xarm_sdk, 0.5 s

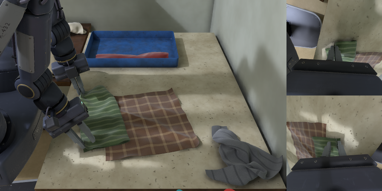R 308 -107 25, 46 -6 -89, -88 -20 -44, 22. L 279 135 30, 22 -2 -98, 96 18 21, 3. Base. Camera 398 -712 611, 9 80 -59, 99 -11 0
right.set_servo_cartesian([308.1, -107.0, 24.7, -153.7, -8.3, -81.0])
right.set_gripper_position(169)
left.set_servo_cartesian([279.0, 135.5, 29.5, 167.9, 3.3, 99.8])
left.set_gripper_position(20)
base.move(0.0, 0.0, 0.0)

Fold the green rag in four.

right.set_servo_cartesian([307.5, -106.9, 25.2, -153.9, -8.2, -81.0])
left.set_servo_cartesian([278.6, 135.6, 29.3, 167.8, 3.3, 99.8])
left.set_gripper_position(167)
